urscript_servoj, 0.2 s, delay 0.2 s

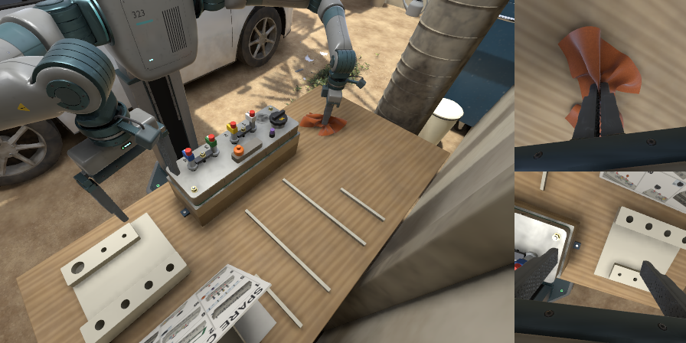R joints 97 55 -82 107 98 -101 43, 566 -322 1055, 0 0 -100, 19 -98 0, 128. L joints 81 63 -99 104 82 -74 78, 556 412 809, 0 0 -100, 58 -81 0, 3. Torso joints 690. Base. Camera 918 -356 1482, -43 43 -79, 70 72 1
servoj([1.6935, 0.9532, -1.4349, 1.8757, 1.7130, -1.7691, 0.7536]) # right
rq_move(1) # right
servoj([1.4106, 1.0973, -1.7265, 1.8076, 1.4248, -1.2928, 1.3559]) # left
rq_move(248) # left
set_torso([0.690])
set_base([0.000, 0.000, 0.0000])

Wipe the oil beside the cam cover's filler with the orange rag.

servoj([1.6810, 0.9541, -1.4275, 1.8784, 1.7056, -1.7684, 0.7545]) # right
servoj([1.5377, 1.0869, -1.6595, 1.9926, 1.5096, -1.4627, 1.2269]) # left
rq_move(244) # left
set_torso([0.693])
set_base([0.000, 0.000, -0.0002])
